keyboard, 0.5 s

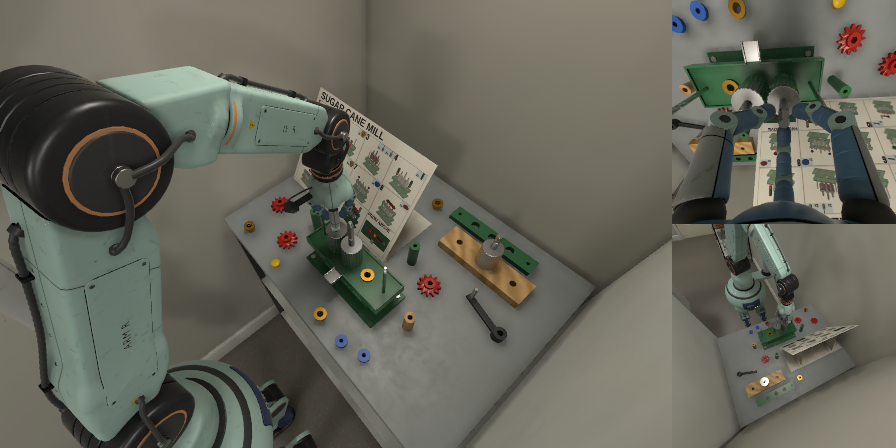R -48 607 446, 1 100 2, -11 -1 99, 24, tips 0 -20 146, 17 10 146, -17 10 146. Base. Camera 1659, -6 82 58, 100 7 0

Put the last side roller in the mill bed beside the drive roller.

> d56 r65 s4 q1 l1 z3 thumb 0 -2 0 index 1 1 0 middle -1 1 0
